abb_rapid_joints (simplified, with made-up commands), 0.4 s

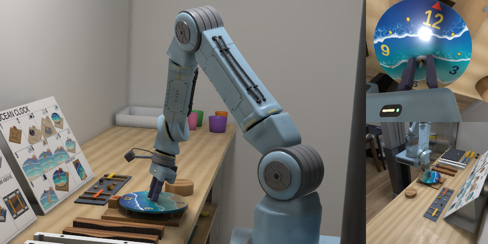R joints 30 38 -19 119 48 39 45, 419 -282 54, 24 14 -96, 48 -88 -1, 23. Torso joints 506. Base. Camera 118 1311 534, 14 -98 -17, -99 -15 5
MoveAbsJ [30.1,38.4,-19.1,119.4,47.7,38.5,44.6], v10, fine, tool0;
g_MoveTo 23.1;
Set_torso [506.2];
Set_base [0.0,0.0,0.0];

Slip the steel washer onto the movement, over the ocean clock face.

MoveAbsJ [30.1,38.5,-19.2,119.2,47.6,38.6,44.8], v10, fine, tool0;
g_MoveTo 34.4;
Set_base [0.0,-0.2,0.0];
